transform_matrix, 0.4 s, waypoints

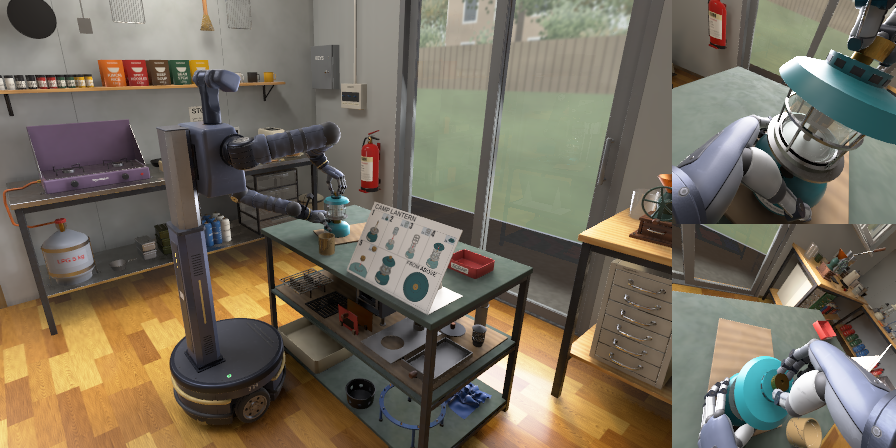R 566 -136 961, 0 0 -100, 67 -74 0, 20, tips 14 29 124, 21 65 125, 4 64 125, -13 60 121, -28 62 109. L 562 -126 787, 43 -70 -57, -85 -52 1, 96, tips 17 20 119, 22 -110 122, 4 -112 123, -12 -110 120, -28 -102 103. Base. Camera -606 -1650 1503, 57 74 -35, 79 -61 -1
right matrix: 0.741 0.672 0.000 0.566 0.672 -0.741 0.001 -0.136 0.001 0.000 -1.000 0.961; gripper: 0.020; thumb: 0.014 0.029 0.124; index: 0.021 0.065 0.125; middle: 0.004 0.064 0.125; ring: -0.013 0.060 0.121; little: -0.028 0.062 0.109
left matrix: 0.302 -0.852 0.428 0.562 -0.482 -0.524 -0.702 -0.126 0.823 0.006 -0.569 0.787; gripper: 0.096; thumb: 0.017 0.020 0.119; index: 0.022 -0.110 0.122; middle: 0.004 -0.112 0.123; ring: -0.012 -0.110 0.120; little: -0.028 -0.102 0.103
base: 0.000 0.000 0.000

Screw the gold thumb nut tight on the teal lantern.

right matrix: 0.939 0.345 0.003 0.566 0.345 -0.939 0.002 -0.136 0.003 -0.001 -1.000 0.961; gripper: 0.004; thumb: 0.019 0.057 0.114; index: 0.020 0.050 0.120; middle: 0.004 0.056 0.122; ring: -0.013 0.059 0.121; little: -0.028 0.061 0.109
left matrix: 0.302 -0.850 0.431 0.563 -0.484 -0.526 -0.699 -0.126 0.821 0.002 -0.571 0.786; thumb: 0.011 0.014 0.120; index: 0.021 -0.108 0.123; middle: 0.005 -0.104 0.125; ring: -0.012 -0.106 0.122; little: -0.028 -0.103 0.103
